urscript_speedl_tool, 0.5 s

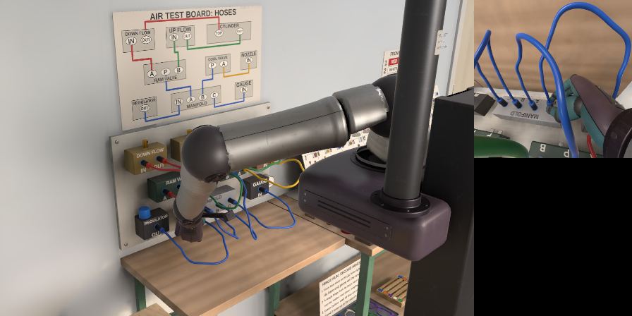R -110 658 1258, 2 9 100, -11 99 -9, 0, tips 15 37 124, 16 59 126, 6 44 68, -10 40 60, -21 39 54. Base. Camera 1604, 0 35 94, 100 0 0

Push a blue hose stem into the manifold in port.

speedl(in_tool([-0.019, -0.004, 0.018, 0.00, 0.00, 0.00]), a=5)
rq_move(255)
set_thumb([-0.002, -0.002, 0.002])
set_index([0.000, 0.000, 0.000])
set_middle([0.000, 0.000, -0.006])
set_ring([0.000, 0.002, -0.003])
set_little([-0.001, 0.002, -0.004])
set_base([-0.001, 0.000, 0.000])
